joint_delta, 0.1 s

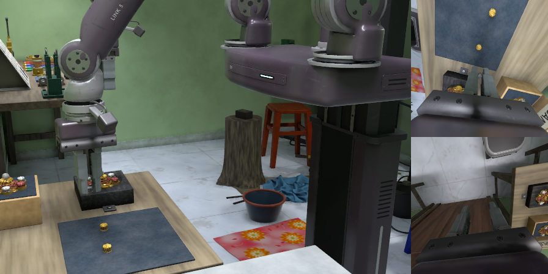R joints 20 23 17 110 0 29 -20, 399 -310 993, 1 0 -100, 0 100 0, 45. L joints -14 49 29 67 0 36 -72, 517 78 874, 0 0 -100, 100 7 0, 13. Torso joints 769. Base. Camera 631 869 1180, -38 -88 -27, -92 40 0

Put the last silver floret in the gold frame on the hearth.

L442473512527504491554498 B500500500
